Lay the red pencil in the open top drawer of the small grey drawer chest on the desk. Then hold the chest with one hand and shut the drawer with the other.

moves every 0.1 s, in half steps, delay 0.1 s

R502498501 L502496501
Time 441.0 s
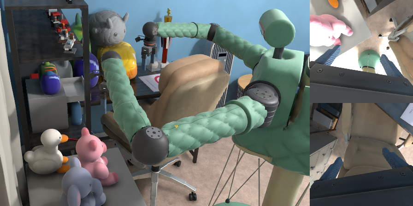C530 R505697697500600500540500592110e609659768 L465693569500600500540500592110e509656452

R504494501 L502494501
R504486501e491494496 L502486501e492492510
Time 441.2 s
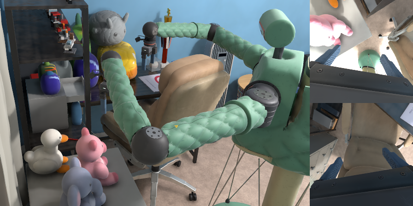C530 R505697697500600500540500592110e609659768 L465693569500600500540500592110e509656452

R502476501e491484496 L504476499e494482508
R502468500e491474496 L504466499e492470510
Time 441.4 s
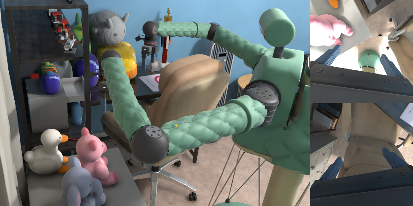C530 R505695698500600500540500592110e609658768 L464691569500600500540500592110e509655452

R504460499e491466496 L504458501e492464510
R504450501e491462496 L502448501e491460513
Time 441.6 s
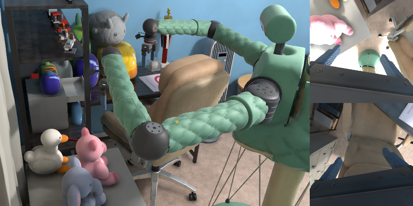C530 R505691697500600500540500592110e609655768 L465688569500600500540500592110e509652451

R502444501e491460496 L502444501e491458513
R502446501e489458496 L502446501e491458513
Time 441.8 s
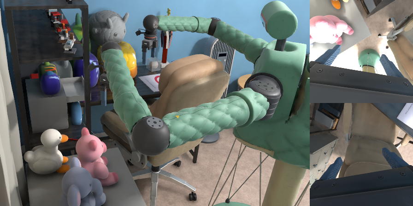C530 R505685697500600500540500592110e609650768 L465682569500600500540500592110e509647452

R502452501e491460496 L502450501e491460513
R502454501e491462496 L502452501e492458510
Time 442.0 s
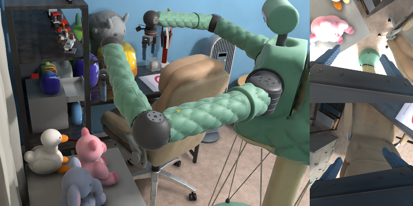C530 R505680697500600500540500592110e609645768 L465677569500600500540500592110e509642452

R502458501e491464496 L504458501e492460510
R504456499e491462496 L504454501e492460510
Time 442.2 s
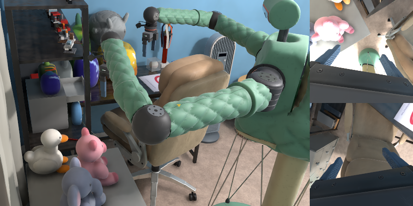C530 R505675698500600500540500592110e609640767 L464672569500600500540500592110e509637452

R504458499e491464496 L502456501e491462513
R502456501e491464496 L502454501e491462513
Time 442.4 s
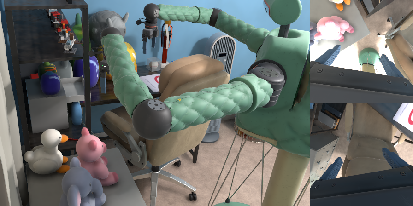C530 R505670697500600500540500592110e609635768 L465667569500600500540500592110e509633452

R502458501e491468496 L504458501e491466513
R504460501e491468496 L504460501e492466510
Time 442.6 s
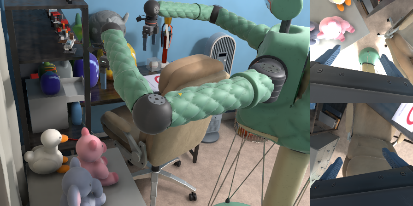C530 R505666697500600500540500592110e609630768 L465663569500600500540500592110e509628452

R504460501e491468496 L502458501e491466513
R502460501e491468496 L502458501e491464513
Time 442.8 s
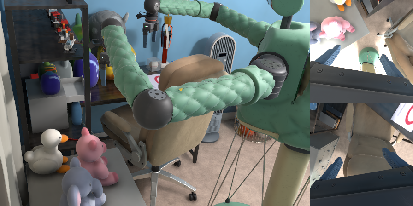C530 R505662697500600500540500592110e609626768 L465659569500600500540500592110e509624452

R502460501e489468496 L504460501e491466513
R504456501e489464496 L504456501e492462510
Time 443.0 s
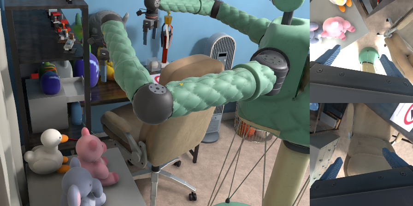C530 R505658697500600500540500592110e609622768 L465654569500600500540500592110e509620452

R504454501e491462496 L502454501e491458513
R504456501e489462496 L502454501e491460513
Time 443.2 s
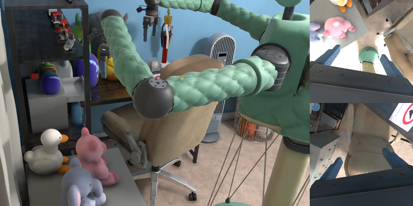C530 R505653697500600500540500592110e609618768 L465650569500600500540500592110e509615452

R502456501e488462495 L504454501e491460513
R502456501e488464495 L504456501e491460513
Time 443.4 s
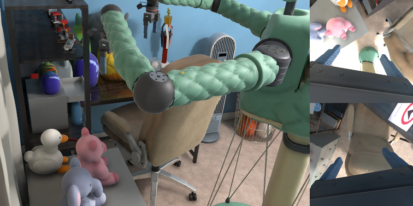C530 R505650697500600500540500592110e609613768 L464646569500600500540500592110e509611452

R504464499e489468496 L504464501e492464510
R504472499e491472496 L502472501e491468513
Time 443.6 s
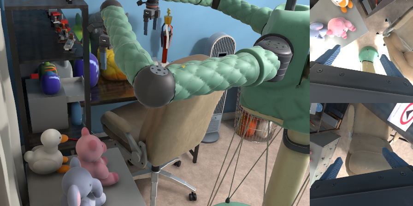C530 R505645698500600500540500592110e609608768 L465642569500600500540500592110e509606452

R504486501 L502484501
hold
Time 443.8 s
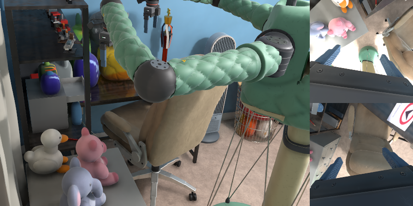C530 R505642697500600500540500592110e609604768 L465639569500600500540500592110e509602451

hold
hold
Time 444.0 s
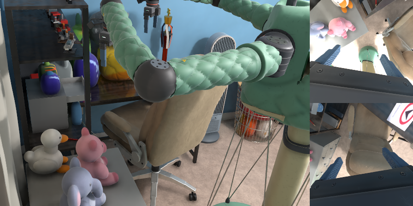C530 R505642697500600500540500592110e609604768 L464638569500600500540500592110e509601452

hold
hold
L504504507500498502460
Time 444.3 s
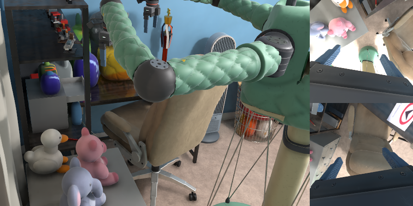C530 R505642697500600500540500592110e609604768 L464638569500600500540500592110e509601452

L500518518499496504500
L494536534500494508500
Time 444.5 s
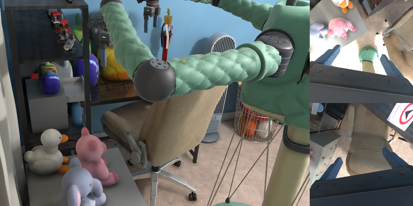C530 R505642697500600500540500592110e609604768 L464639569500600500539500592102e509602452

L491550549501490512500
L488562560501488514500
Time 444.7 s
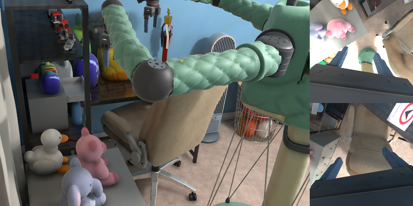C530 R505641697500600500540500592110e609604768 L463643573497600500537501593070e507603454

L488572569502488516500e461520561
L486576571502486516500
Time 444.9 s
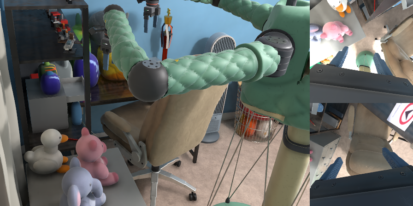C530 R505642697500600500540500592110e609604768 L462650579492600500533503594070e504605459

R504496501 L486574569502486518500
L486576569502486518500
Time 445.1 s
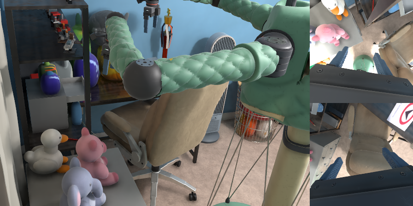C530 R505642697500600500540500592110e609605768 L460657585488599500529504596070e500607465

L488574569502486516500
L486576571502486518500
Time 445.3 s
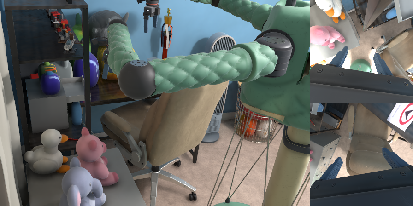C530 R505642698500600500540500592110e609604768 L458668594480598499522505597070e497611471

L486576569502486518500e468538582
L485576567502486518500e470534583
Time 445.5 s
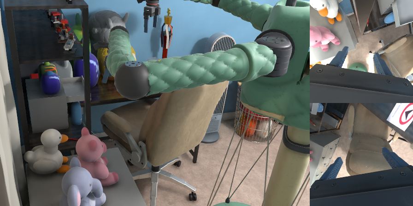C530 R505642698500600500540500592110e609604768 L456677602474597498516506598070e493615479

L482576564500484518525
L479582557501482520500
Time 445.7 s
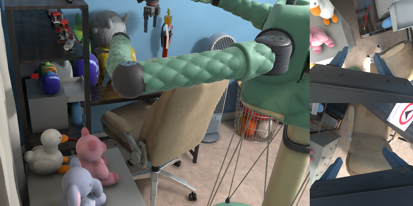C530 R505641698500600500540500592110e609604768 L454683608470595497512506599070e490618487

L475584551502482524500
L470586538502480524500e489554573
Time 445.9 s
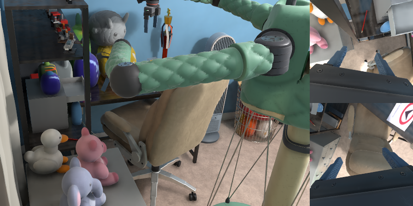C530 R505642698500600500540500592110e609604768 L451695616462592494503507600088e488623495

L466592531502478526500e492556572
L463588525503478528500e497560573
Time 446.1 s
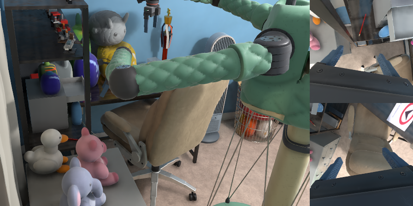C530 R505642698500600500540500592110e609604768 L448705621454589492495507600095e487629502

L464590521503478528500e501566574
L461590518502480524500e505564571
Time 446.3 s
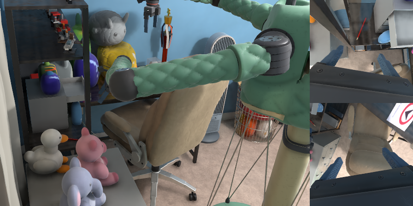C530 R505642698500600500540500592110e609604768 L443715624446584488486505599095e486635509

L457588510503484520500e507560564
L451588501502488516500e510556557
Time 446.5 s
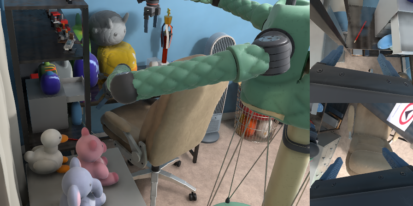C530 R505642698500600500540500592110e609604768 L439726626440579484478503597095e487641516

L449590492500492510500e512556549
L445586486501496506500e514550540
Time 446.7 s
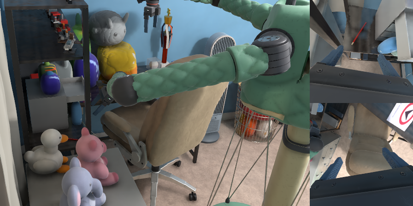C530 R505642698500600500540500592110e609604768 L434736627437575481473501596095e488647521

L443586479e515550536
R501496496 L445578478e515544536
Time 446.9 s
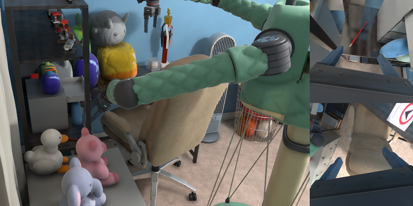C530 R505642698500600500540500592110e609604768 L428746626435574480471500596095e489652524

L448572480e514542540
L457560484
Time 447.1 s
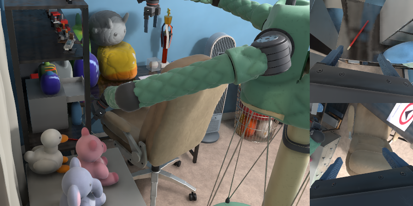C530 R505642698500600500540500592110e609604768 L422755624435574480471500596095e490656526

L466542486
L477526489
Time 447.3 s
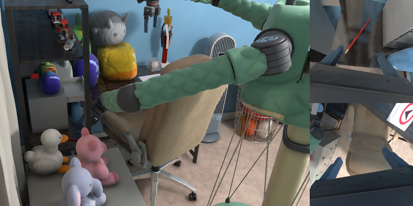C530 R505642698500600500540500592110e609604768 L417762623435574480471500596095e491659529

L488512493
L495502495
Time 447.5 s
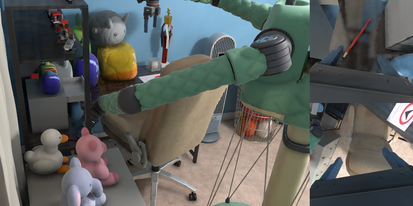C530 R505642698500600500540500592110e609604768 L414766621435574480471500596095e492661530

hold
hold
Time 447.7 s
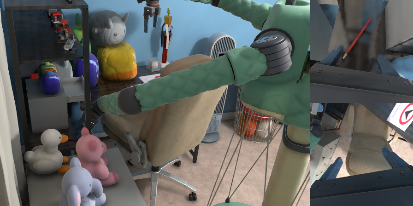C530 R505642698500600500540500592110e609604768 L413767621435573480471500596095e492662530

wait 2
L501496498
L503494497
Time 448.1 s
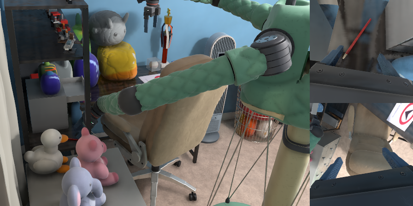C530 R505642698500600500540500592110e609604768 L413767621435573480471500596095e492662530

hold
hold
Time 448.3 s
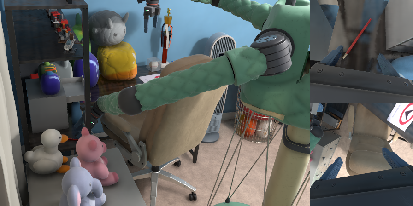C530 R505642698500600500540500592110e609604768 L413766621435573480471500596095e492661530

hold
L499502496
L497510495
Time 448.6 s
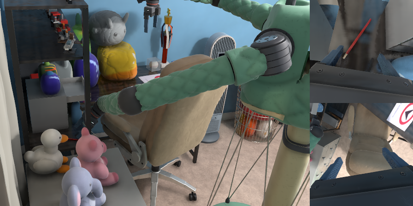C530 R505642698500600500540500592110e609604768 L413766621435573480471500596095e492661530

L494518493
L492522494
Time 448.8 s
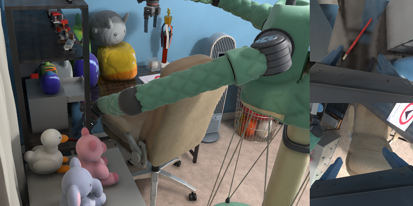C530 R505642698500600500540500592110e609604768 L413768621435573480471500596095e493662530

L494518493e507514529
L497510495
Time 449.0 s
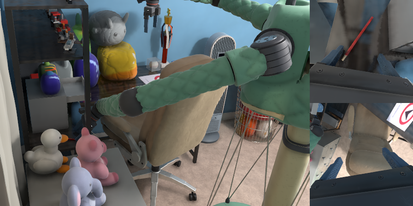C530 R505642698500600500540500592110e609604768 L411771620435574480471500596095e493664532

L497504497
hold
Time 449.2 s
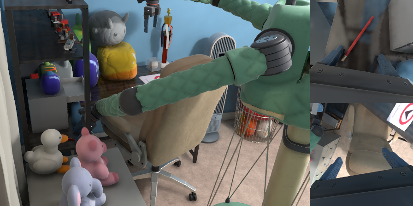C530 R505642698500600500540500592110e609604768 L411771620435573480471500596095e493663532

hold
L499504496500502500460
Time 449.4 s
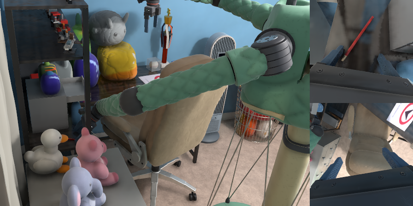C530 R505642698500600500540500592110e609604768 L411771620435573480471500596095e493664533

L499504496500502500460
L499504496500500500460
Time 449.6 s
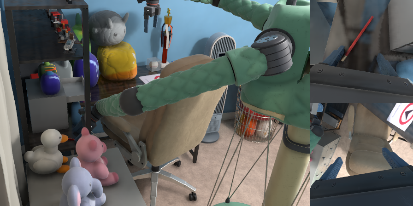C530 R505642698500600500540500592110e609604768 L411771620435573481472500596078e493664532

L501504496500500498460
L499504496500500498460
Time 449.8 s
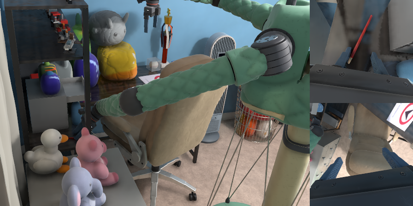C530 R505642698500600500540500592110e609604768 L411771620435573481471500596054e493664532

L501504496500500500460
L503504493500500500471
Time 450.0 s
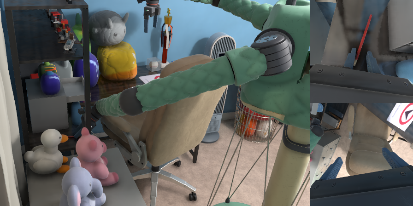C530 R505642698500600500540500592110e609604768 L411771620435573481472500596019e493664533

hold
hold
